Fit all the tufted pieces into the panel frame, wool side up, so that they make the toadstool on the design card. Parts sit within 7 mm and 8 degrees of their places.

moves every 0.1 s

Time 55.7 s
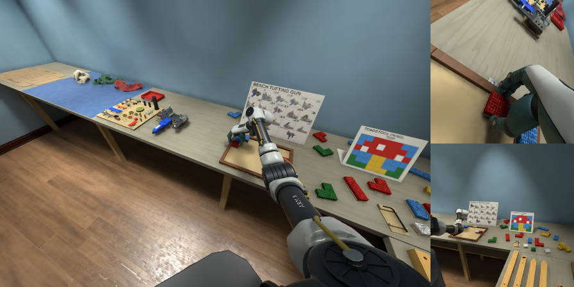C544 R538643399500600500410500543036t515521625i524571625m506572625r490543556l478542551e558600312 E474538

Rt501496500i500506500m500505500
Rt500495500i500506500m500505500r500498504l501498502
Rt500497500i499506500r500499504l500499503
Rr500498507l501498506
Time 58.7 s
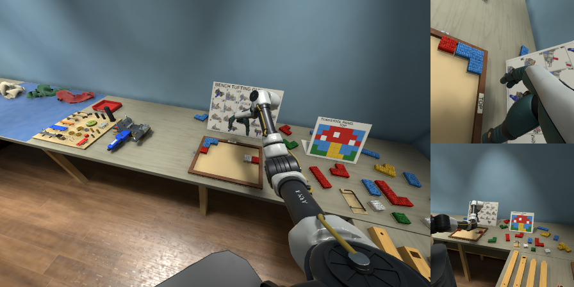C544 R539622402500600500417500556090t515494624i524599625m506599625r490540566l479539560e556595314 E474538

B520459427
B520461430
B519464434
B517469443
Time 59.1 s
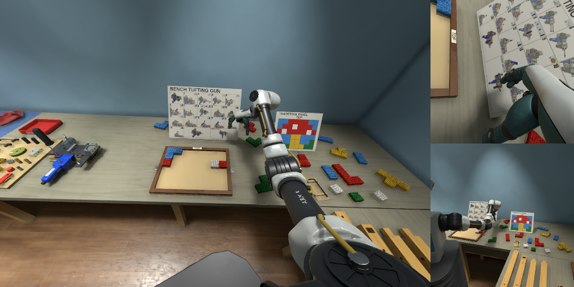C544 R539621402500600500417500555090t515494624i524599625m506599625r490540566l479539560e556595313 E474538

B514474453
B510481466
B505490481
hold
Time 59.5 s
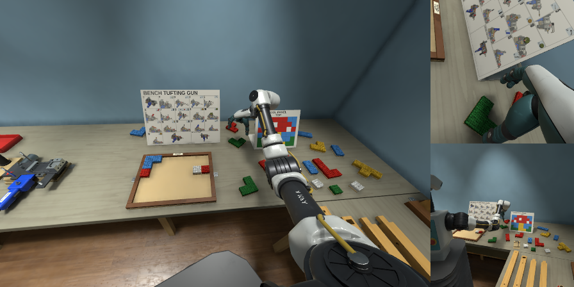C544 R538621401500600500417500555090t515494624i524599625m506599625r490540566l479539560e558596314 E474538

hold
hold
hold
hold
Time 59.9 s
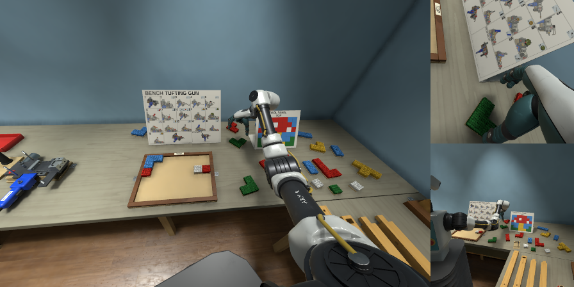C544 R539621402500600500417500555090t515494624i524599625m506599625r490540566l479539560e559595315 E474538

hold
hold
hold
hold
hold
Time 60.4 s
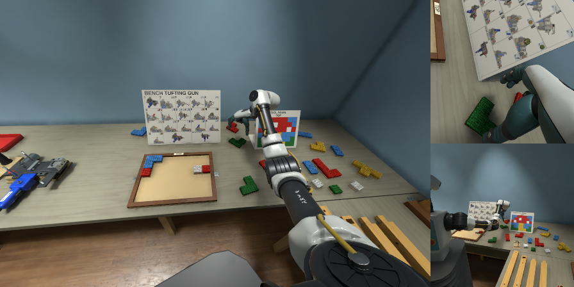C544 R539621402500600500417500555090t515494624i524599625m506599625r490540566l479539560e559595315 E474538

R500504500500502500500
R501511501500504500500
R501520503500506500500
R501527504500508500500
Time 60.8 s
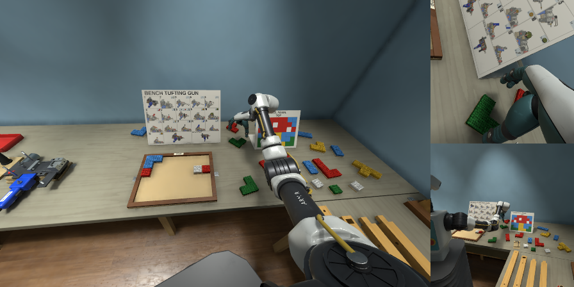C544 R539626403500600500420500560090t515494624i524599625m506599625r490540566l479539560e559597314 E474538

R501530504500507500500
R500529503501506500500
R500522501501504500500
R500515499
